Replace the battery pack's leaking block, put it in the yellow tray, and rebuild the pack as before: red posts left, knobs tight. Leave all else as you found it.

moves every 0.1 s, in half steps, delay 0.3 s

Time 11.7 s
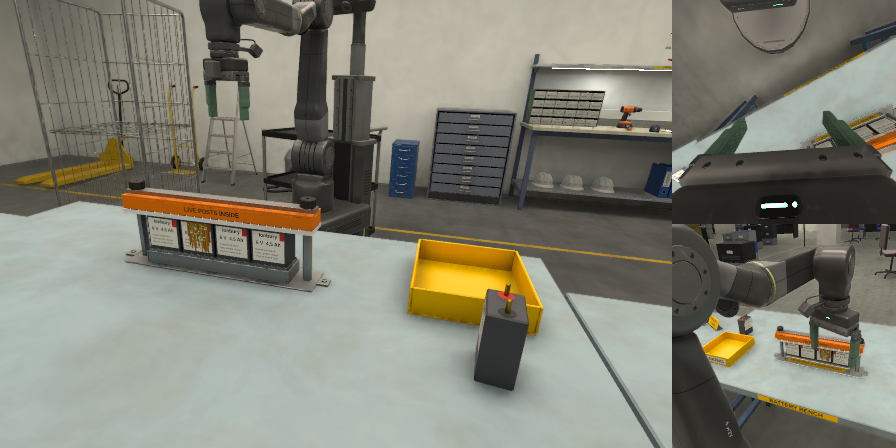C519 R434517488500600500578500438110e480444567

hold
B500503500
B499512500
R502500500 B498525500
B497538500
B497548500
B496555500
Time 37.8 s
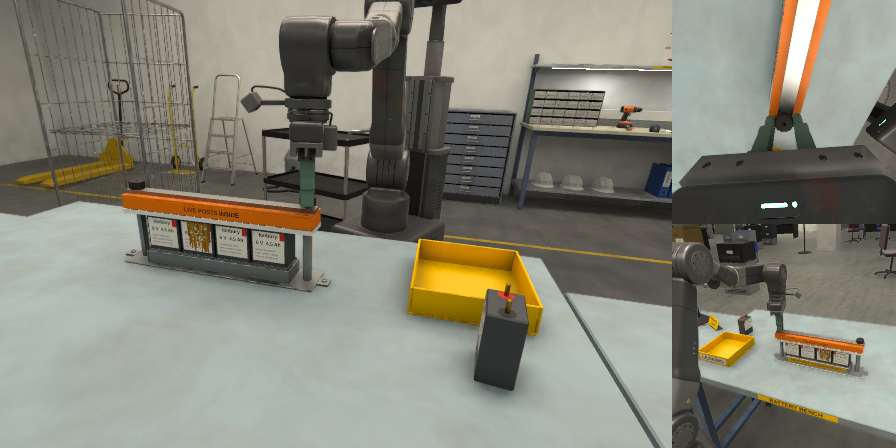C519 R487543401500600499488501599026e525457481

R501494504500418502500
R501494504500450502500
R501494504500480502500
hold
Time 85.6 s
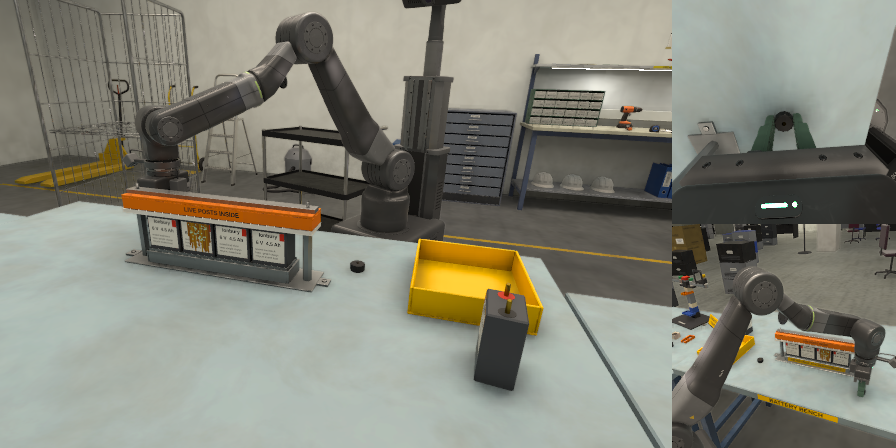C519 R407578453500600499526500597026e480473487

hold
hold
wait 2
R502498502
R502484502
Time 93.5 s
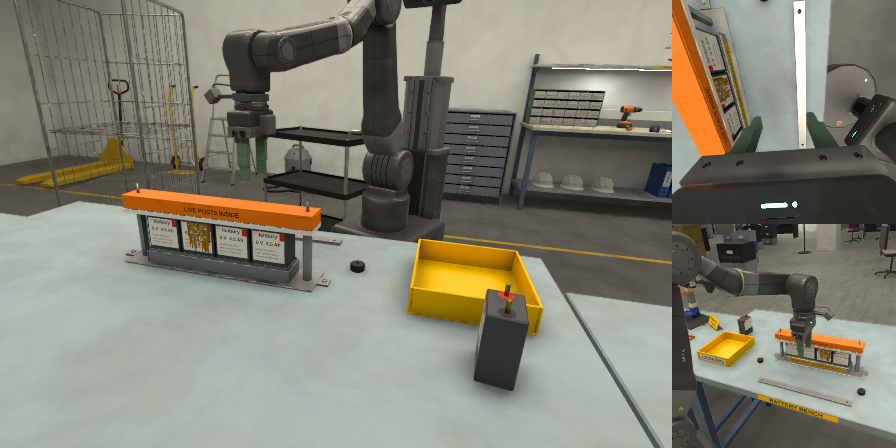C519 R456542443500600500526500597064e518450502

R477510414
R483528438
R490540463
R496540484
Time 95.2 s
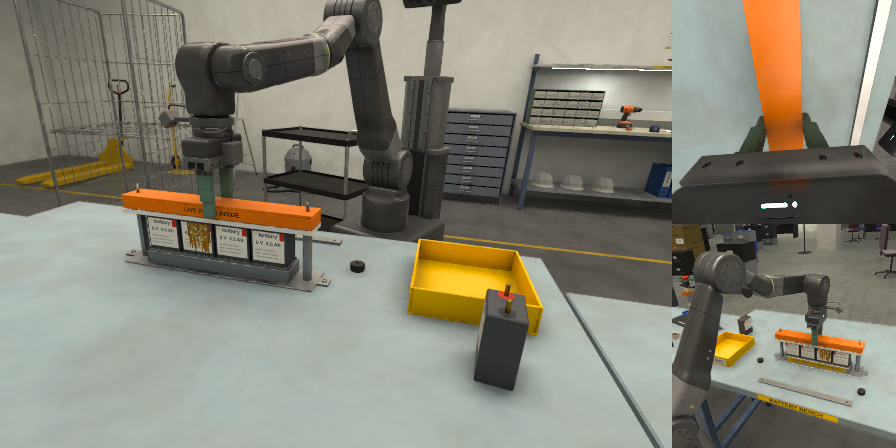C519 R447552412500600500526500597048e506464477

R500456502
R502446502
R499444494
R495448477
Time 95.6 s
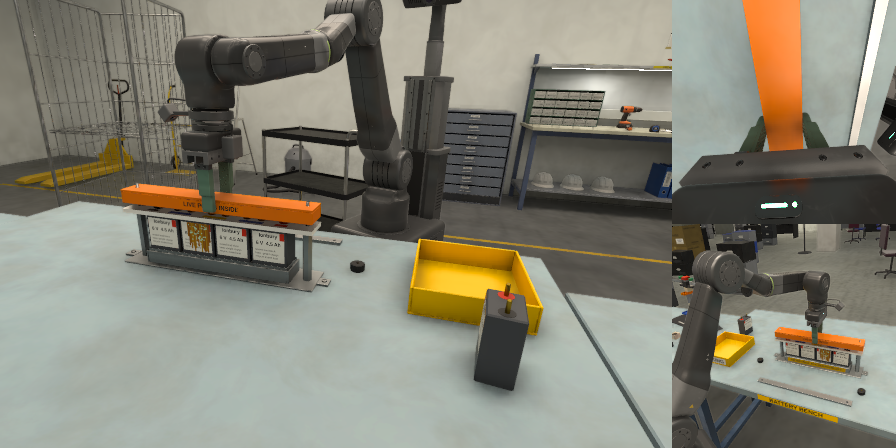C519 R447549412500600500526500597047e507464478

R487462453
R481490428
R477522414
R477548416
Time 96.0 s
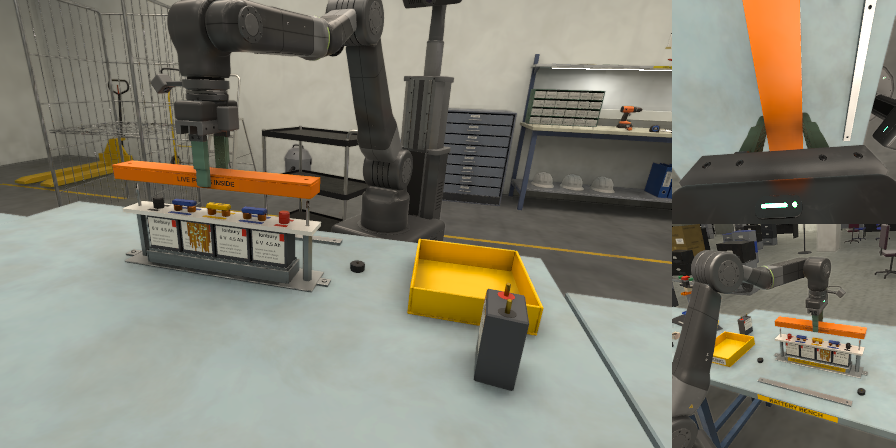C519 R447538409500600500526500597047e507463478

R482564434
R488580457
R492592475
R497598490
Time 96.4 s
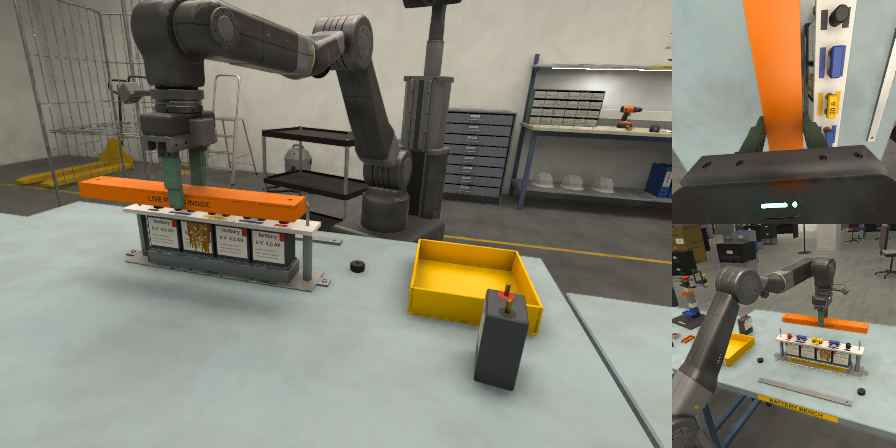C519 R442543390500600501526499597047e501477463

R500596498
R500586502
R501568504
R501544504
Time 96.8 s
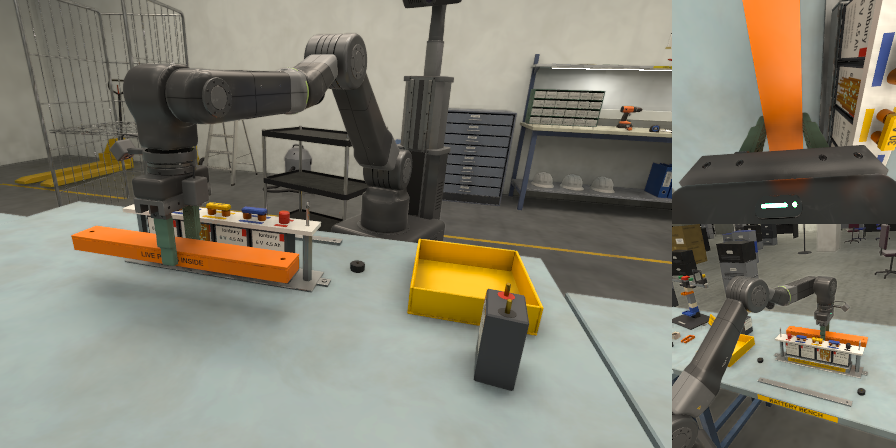C519 R440564385500600500526500597047e498486456

R500524502
hold
hold
R502500502500500500516
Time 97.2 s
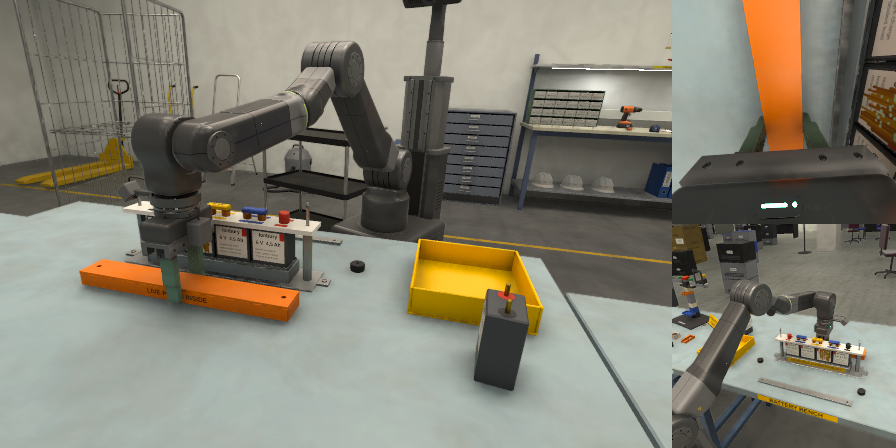C519 R440577385500600500526500597047e496489454

hold
hold
hold
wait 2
R500494502
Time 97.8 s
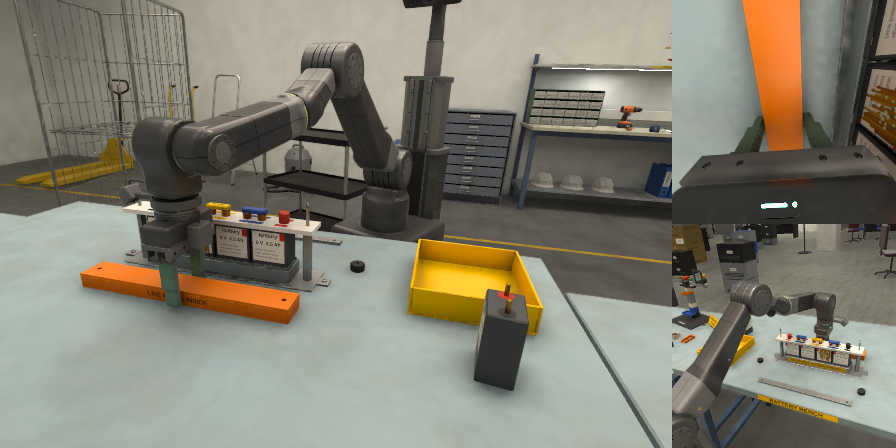C519 R440578385500600500526500597064e496490453

R500478502
R500456502
R500430502
R500412502
R503402508
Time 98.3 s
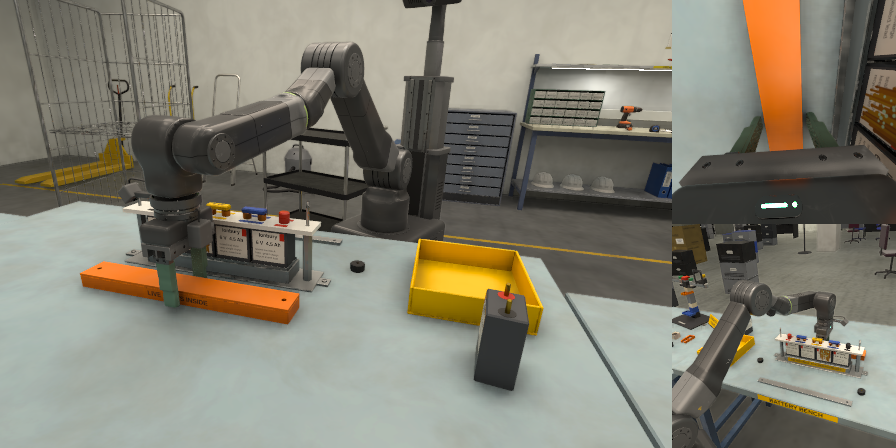C519 R440576385500600500526500597063e496490453

R505400518
R512414539
R517432562
R522458582
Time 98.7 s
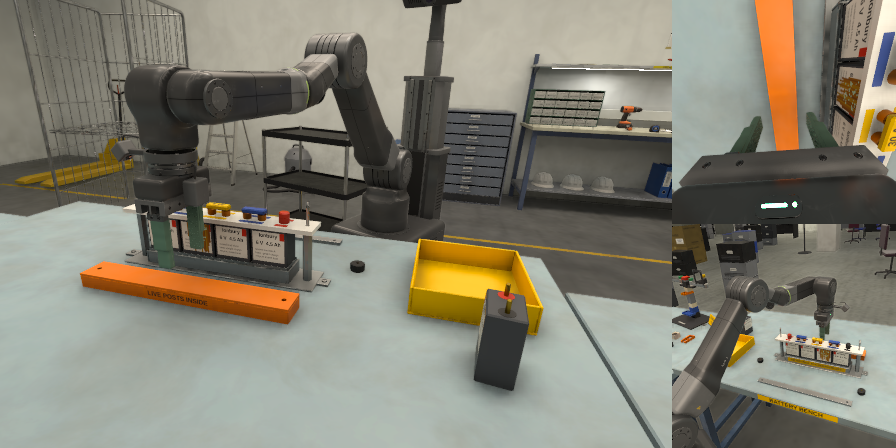C519 R441559385500600500526500597063e498485457

R526482593
R524508583
R518526564
R510536537
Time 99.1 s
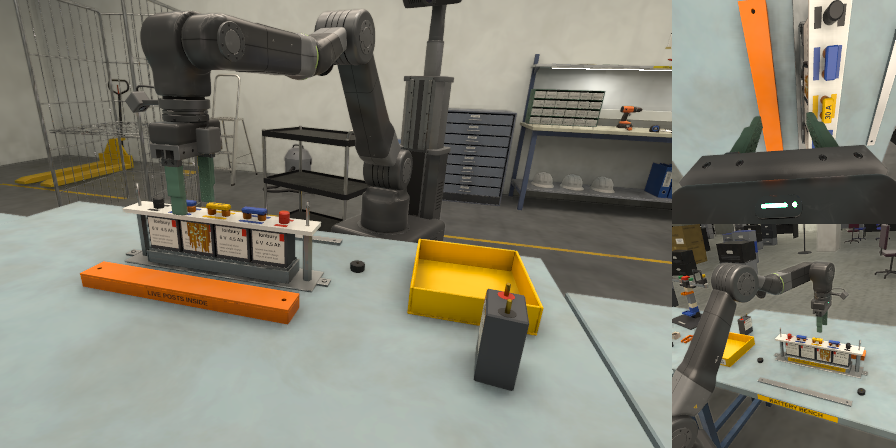C519 R444544398500600500526500597063e503472468

R504534516
R503522504
hold
hold
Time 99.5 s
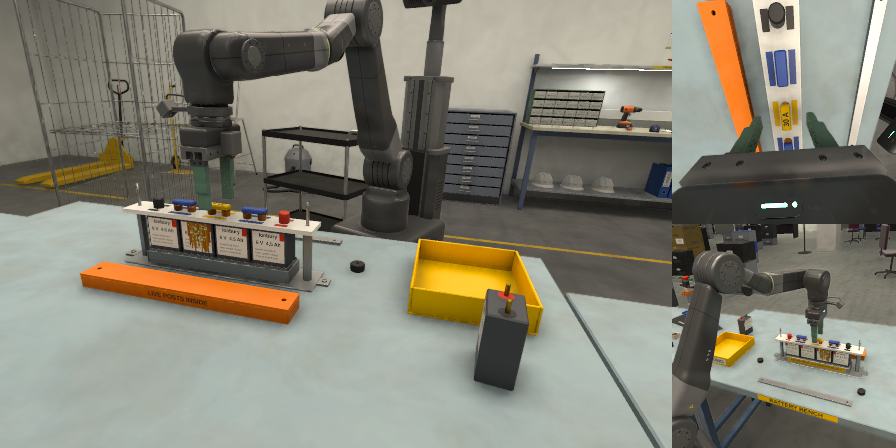C519 R447548411500600500526500597063e506464478

hold
R500498500500500502460
R500498500500500500460
R500498502500500500460
hold
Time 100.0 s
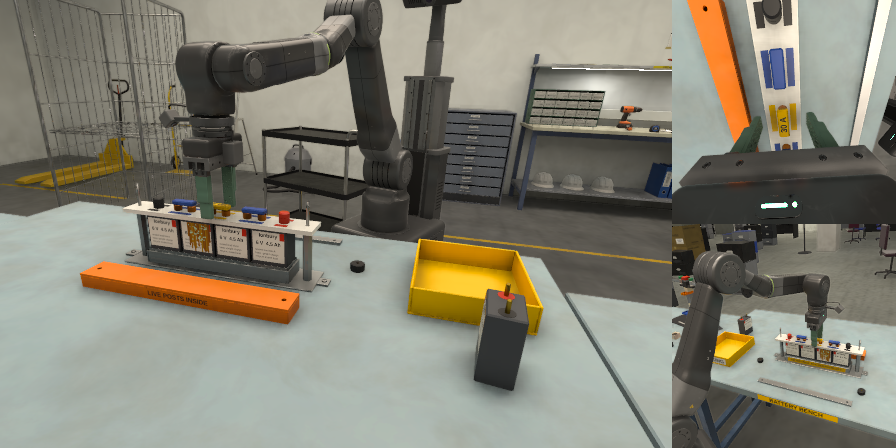C519 R447551412500600500526500597063e506464477

R502498502498500500460
R502498502498500500464
hold
hold
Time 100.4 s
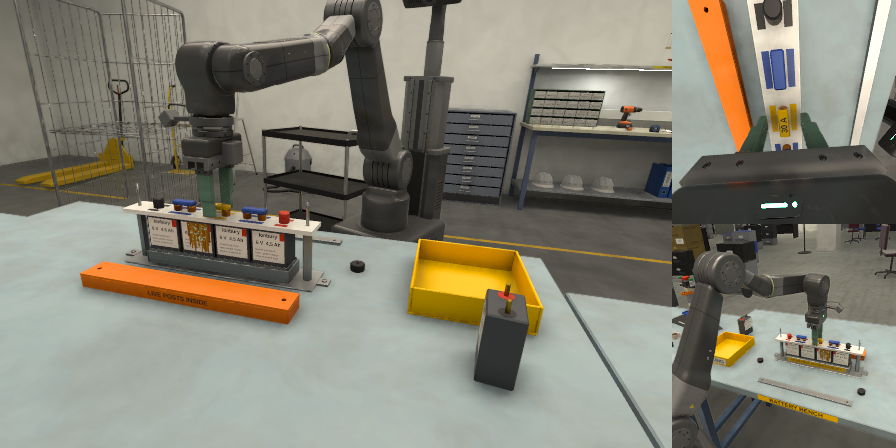C519 R447551412500600500526500597036e506464477

hold
hold
R500492502
R501474504
R507462519
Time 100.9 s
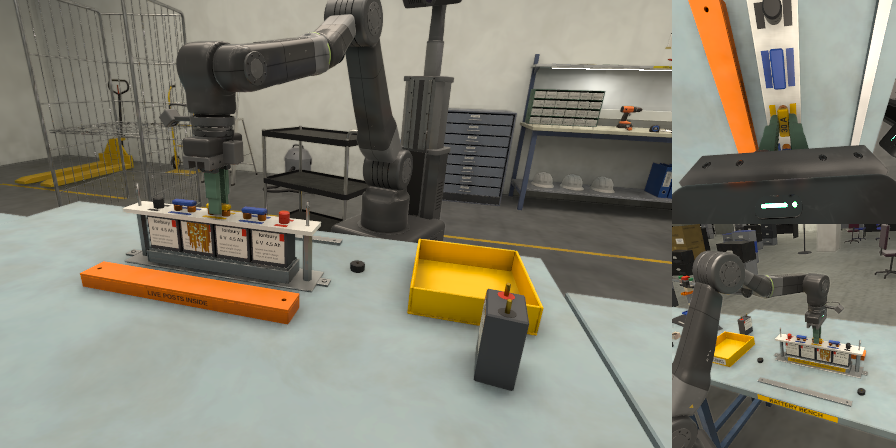C519 R447551412500600500526500597014e506464478

R516470554
R524490583
R528506595
R526524591502500500500
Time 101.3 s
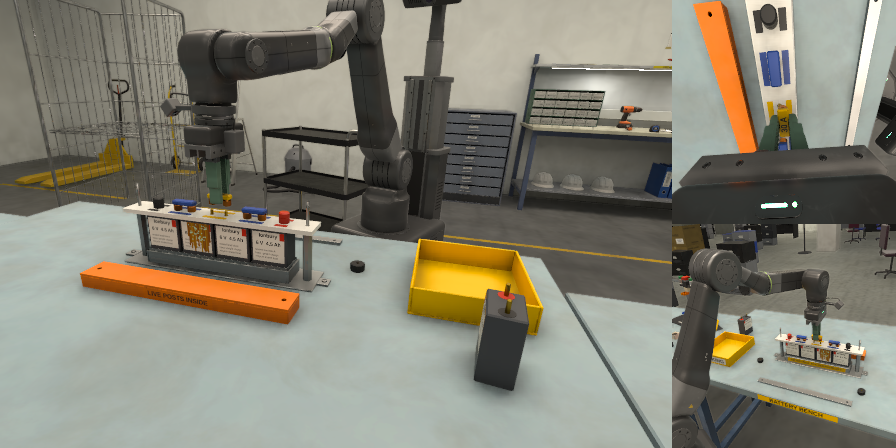C519 R448546415500600500526501597014e508462480

R521550576
R516572556
R511588533
R506592515
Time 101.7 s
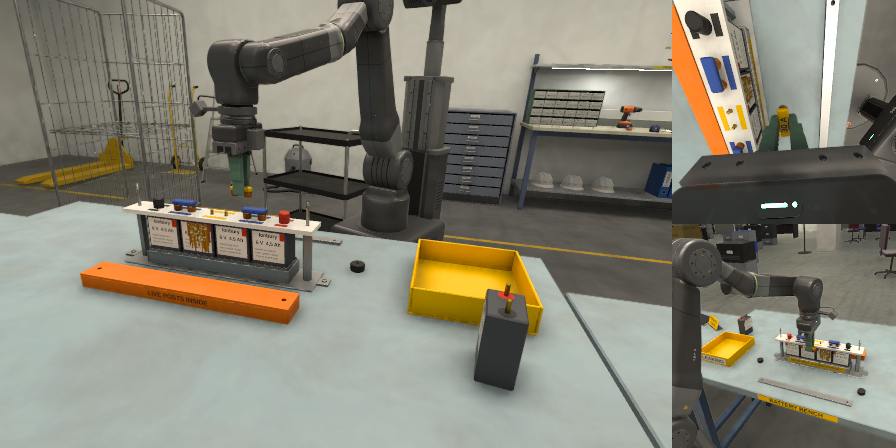C519 R453550434500600500526500597014e513454493

R503586506
R500568502
R500544502
R502522502
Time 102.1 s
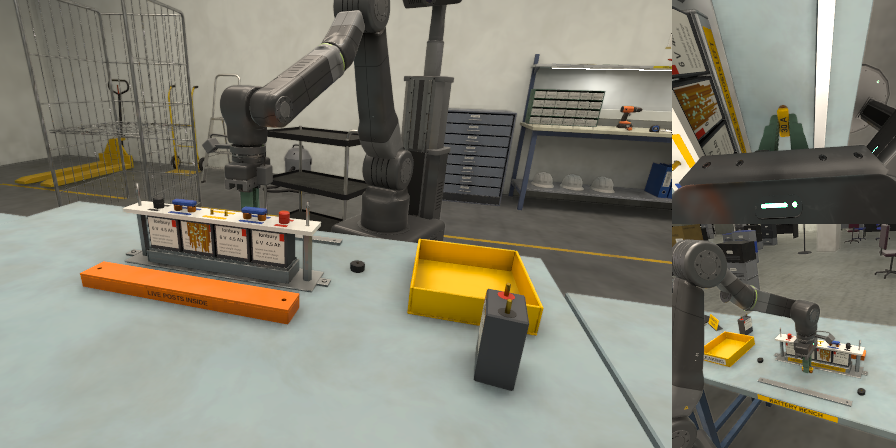C519 R455569440500600500526500597014e511455491

R502506502
hold
hold
R500498502
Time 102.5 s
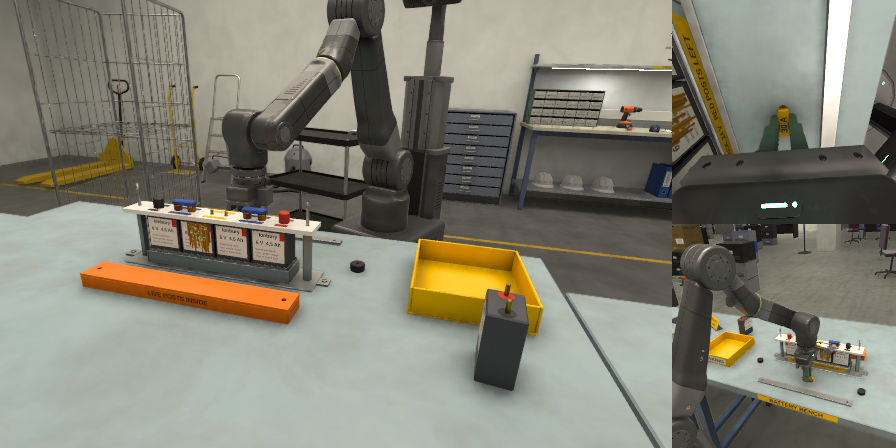C519 R455577440500600500526500597014e508458487

hold
hold
hold
R502500500500500500518
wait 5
R500492502
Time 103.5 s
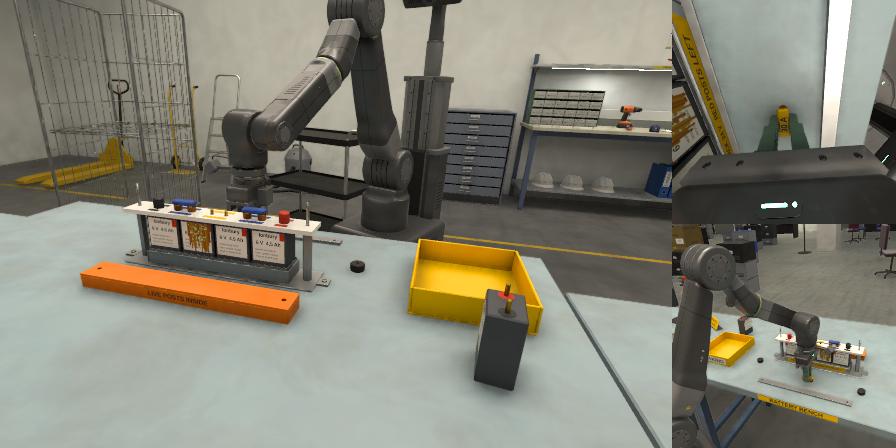C519 R455577440500600500526500597026e508459487

R500472502
R500446502
R502420502
R498402498
